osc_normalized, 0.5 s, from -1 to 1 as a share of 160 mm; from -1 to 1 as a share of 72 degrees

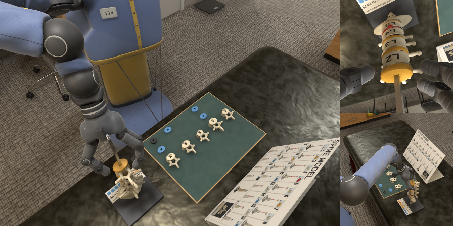R 776 -212 940, 45 4 -89, 13 99 11, 63, tips 0 -43 170, 15 43 172, -15 42 172. Base. Camera 1097 -186 1551, -56 23 -79, 41 91 -3

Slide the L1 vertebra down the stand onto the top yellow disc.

[-0.278, -0.067, 0.047, -0.002, 0.004, 0.007, 0.15, 0.000, -0.008, 0.002, 0.000, 0.000, 0.000, 0.000, 0.000, 0.000, 0.000, 0.000, -0.001]
